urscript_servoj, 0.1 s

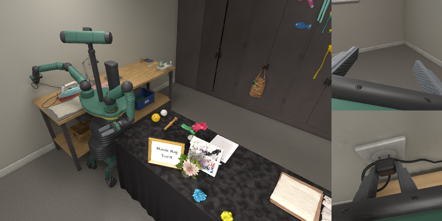R joints 97 64 72 67 84 -65 65, 294 -855 248, -1 -65 -76, -100 0 0, 35. L joints 96 43 4 141 69 80 -21, 297 369 193, 95 -30 -11, -32 -89 -31, 110. Torso joints 586. Base. Camera 909 1544 1266, -64 -52 -57, -64 77 1
servoj([1.6950, 1.1211, 1.2646, 1.1781, 1.4720, -1.1266, 1.1366]) # right
rq_move(173) # right
servoj([1.6835, 0.7507, 0.0673, 2.4654, 1.2080, 1.3910, -0.3693]) # left
rq_move(0) # left
set_torso([0.586])
set_base([0.000, 0.000, 0.0000])

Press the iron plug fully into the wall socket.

servoj([1.6908, 1.1275, 1.2629, 1.1619, 1.4719, -1.1233, 1.1244]) # right
rq_move(255) # right
servoj([1.6837, 0.7489, 0.0673, 2.4683, 1.2082, 1.3904, -0.3711]) # left
